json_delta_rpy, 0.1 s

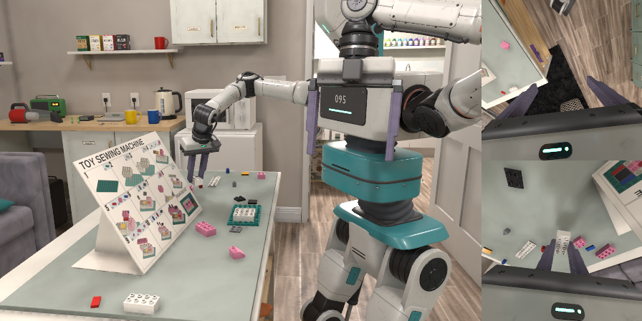R 445 -436 908, 6 -39 -92, 99 14 0, 31. L 353 313 1145, 15 13 -98, -68 73 0, 128. Base. Camera 795 886 1303, -36 -90 -24, -93 37 -2

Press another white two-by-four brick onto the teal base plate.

{"right": {"position": {"x": -9.9, "y": 21.4, "z": 1.0}, "rotation": {"roll": 0.3, "pitch": 0.0, "yaw": -4.2}, "grip": 0.16}}
